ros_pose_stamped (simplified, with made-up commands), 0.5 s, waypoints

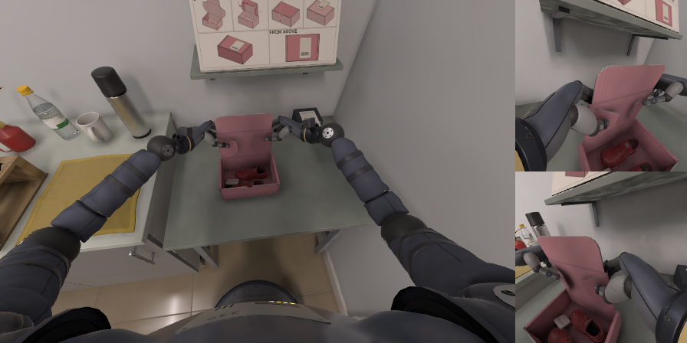R 626 -61 185, -2 78 -62, 95 22 24, 2, tips 16 41 122, 24 60 124, 6 56 123, -11 43 56, -22 42 51. L 620 77 184, 9 -77 -63, -97 8 -23, 12, tips 12 -28 125, 23 -57 123, 6 -53 125, -10 -43 56, -22 -42 51. Base. Head -3 54. Camera 123 -3 671, 59 -3 -81, -5 -100 0
right_pose: {position: {x: 0.6261, y: -0.0611, z: 0.1847}, orientation: {x: -0.519, y: -0.736, z: -0.348, w: 0.260}}
right_gripper: {position: 0.0019}
right_thumb: {thumb_x: 0.0155, thumb_y: 0.0411, thumb_z: 0.1221}
right_index: {index_x: 0.0239, index_y: 0.0599, index_z: 0.1244}
right_middle: {middle_x: 0.0057, middle_y: 0.0560, middle_z: 0.1227}
right_ring: {ring_x: -0.0106, ring_y: 0.0428, ring_z: 0.0560}
right_little: {little_x: -0.0222, little_y: 0.0421, little_z: 0.0510}
left_pose: {position: {x: 0.6205, y: 0.0769, z: 0.1843}, orientation: {x: 0.575, y: -0.697, z: 0.359, w: 0.234}}
left_gripper: {position: 0.0118}
left_thumb: {thumb_x: 0.0115, thumb_y: -0.0281, thumb_z: 0.1245}
left_index: {index_x: 0.0230, index_y: -0.0569, index_z: 0.1228}
left_middle: {middle_x: 0.0060, middle_y: -0.0530, middle_z: 0.1253}
left_ring: {ring_x: -0.0099, ring_y: -0.0428, ring_z: 0.0558}
left_little: {little_x: -0.0220, little_y: -0.0417, little_z: 0.0509}
base: {forward: 0.0000, left: 0.0000, turn_left: 0.000}
head: {pan: -0.053, tilt: 0.943}

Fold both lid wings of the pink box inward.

right_pose: {position: {x: 0.6262, y: -0.0618, z: 0.1844}, orientation: {x: -0.519, y: -0.736, z: -0.348, w: 0.260}}
right_gripper: {position: 0.0000}
right_thumb: {thumb_x: 0.0156, thumb_y: 0.0534, thumb_z: 0.1168}
right_index: {index_x: 0.0221, index_y: 0.0496, index_z: 0.1205}
right_middle: {middle_x: 0.0055, middle_y: 0.0508, middle_z: 0.1204}
right_ring: {ring_x: -0.0108, ring_y: 0.0429, ring_z: 0.0557}
right_little: {little_x: -0.0219, little_y: 0.0421, little_z: 0.0509}
left_pose: {position: {x: 0.6157, y: 0.0791, z: 0.1852}, orientation: {x: 0.575, y: -0.697, z: 0.359, w: 0.234}}
left_gripper: {position: 0.0355}
left_thumb: {thumb_x: 0.0148, thumb_y: -0.0207, thumb_z: 0.1237}
left_index: {index_x: 0.0240, index_y: -0.0720, index_z: 0.1249}
left_middle: {middle_x: 0.0061, middle_y: -0.0706, middle_z: 0.1252}
left_ring: {ring_x: -0.0097, ring_y: -0.0404, ring_z: 0.0621}
left_little: {little_x: -0.0218, little_y: -0.0394, little_z: 0.0557}
head: {pan: -0.054, tilt: 0.943}
